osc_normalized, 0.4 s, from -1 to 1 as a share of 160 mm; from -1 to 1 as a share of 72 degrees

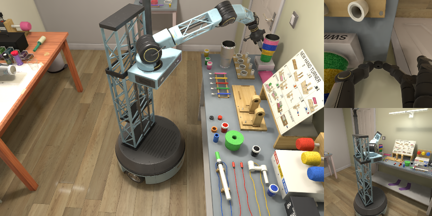R 617 816 79, 47 18 -86, -37 93 -1, 22, tips 0 -23 175, 30 110 169, 0 23 178, -30 109 170. Base. Camera 743 -1064 1132, -35 62 -70, 88 47 -3

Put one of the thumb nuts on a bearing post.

[-0.274, -0.383, 0.442, -0.018, -0.078, 0.108, 0.90, 0.000, 0.035, -0.015, 0.000, -0.038, 0.023, 0.000, -0.056, -0.022, 0.000, -0.008, 0.002, 0.000, 0.000, 0.000]
